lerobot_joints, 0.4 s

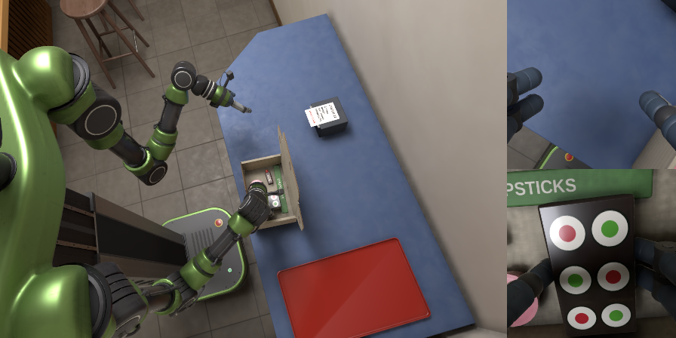R joints -28 -4 112 28 -79 121, 434 12 25, 18 -2 -98, -9 -100 0, 54, tips 0 -34 145, 12 36 147, -12 37 146. L joints 36 -7 140 51 -100 99, 438 348 189, 48 14 -87, 49 -86 13, 76, tips 0 47 145, 12 -46 147, -12 -46 147. Torso joints 664. Base. Camera 411 -268 1137, 1 35 -93, 96 -26 -9
{"right_j1.pos": -28.2, "right_j2.pos": -3.7, "right_j3.pos": 112.5, "right_j4.pos": 28.2, "right_j5.pos": -78.6, "right_j6.pos": 121.4, "right_grip.pos": 42, "right_thumb_x.pos": 0.0, "right_thumb_y.pos": -33.8, "right_thumb_z.pos": 145.2, "right_index_x.pos": 11.5, "right_index_y.pos": 36.3, "right_index_z.pos": 146.7, "right_middle_x.pos": -11.5, "right_middle_y.pos": 37.2, "right_middle_z.pos": 146.4, "left_j1.pos": 35.9, "left_j2.pos": -7.4, "left_j3.pos": 140.1, "left_j4.pos": 50.8, "left_j5.pos": -100.3, "left_j6.pos": 99.3, "left_grip.pos": 60, "left_thumb_x.pos": 0.0, "left_thumb_y.pos": 47.0, "left_thumb_z.pos": 145.3, "left_index_x.pos": 11.5, "left_index_y.pos": -45.9, "left_index_z.pos": 146.7, "left_middle_x.pos": -11.5, "left_middle_y.pos": -45.7, "left_middle_z.pos": 146.8, "t1.pos": 664.4, "forward.pos": 0.0, "left.pos": 0.0, "turn_left.pos": 0.0}

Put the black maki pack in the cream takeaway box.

{"right_j1.pos": -28.1, "right_j2.pos": -3.7, "right_j3.pos": 112.2, "right_j4.pos": 28.4, "right_j5.pos": -78.4, "right_j6.pos": 121.2, "right_grip.pos": 50, "right_thumb_x.pos": 0.0, "right_thumb_y.pos": -39.5, "right_thumb_z.pos": 145.2, "right_index_x.pos": 11.5, "right_index_y.pos": 41.6, "right_index_z.pos": 146.8, "right_middle_x.pos": -11.5, "right_middle_y.pos": 43.2, "right_middle_z.pos": 146.4, "left_j1.pos": 35.9, "left_j2.pos": -7.4, "left_j3.pos": 140.1, "left_j4.pos": 50.8, "left_j5.pos": -100.4, "left_j6.pos": 99.4, "left_grip.pos": 61, "left_thumb_x.pos": 0.0, "left_thumb_y.pos": 46.8, "left_thumb_z.pos": 145.3, "left_index_x.pos": 11.5, "left_index_y.pos": -45.7, "left_index_z.pos": 146.7, "left_middle_x.pos": -11.5, "left_middle_y.pos": -46.1, "left_middle_z.pos": 146.8, "t1.pos": 664.2, "forward.pos": 0.1, "left.pos": 0.0, "turn_left.pos": 0.0}
